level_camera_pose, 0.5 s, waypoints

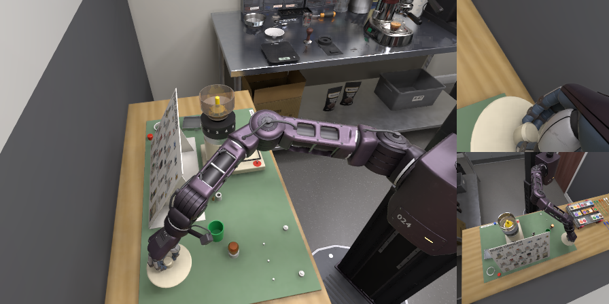R -172 715 288, -1 100 0, -83 0 -55, 19, tips 12 23 104, 21 54 105, 5 55 105, -8 34 48, -18 35 43. Base. Camera 1665, -2 73 69, 100 2 0
R457679322499600500417500445019t500500500i500500500m500500500r500500500l500500500 B500500500

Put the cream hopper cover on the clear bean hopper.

R468649315500600500434500425004t502519494i498490497m500492497r499501499
